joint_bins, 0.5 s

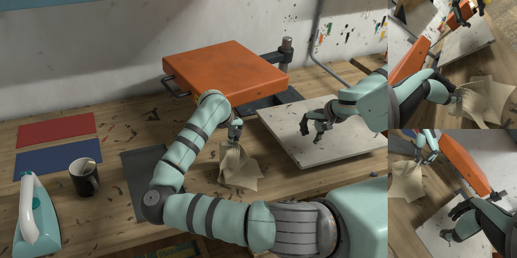R joints 134 54 -97 131 -126 81 -102, 417 -30 153, 0 -1 -100, 98 17 0, 32, tips 13 17 105, 18 61 105, 3 62 105. L joints 60 63 -25 114 114 -96 30, 498 180 122, -2 1 -100, -58 81 2, 0, tips 13 -30 106, 17 -44 106, 3 -42 107. Torso joints 185. Camera -271 556 832, 75 -24 -61, -32 -95 -1

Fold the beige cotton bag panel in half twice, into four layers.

128 128 128 128 128 128 128 100 128 128 128 128 128 128 128 128 128 101 131 164 104 178 125 37 0 128 128 128 128 128 128 128 128 128 128
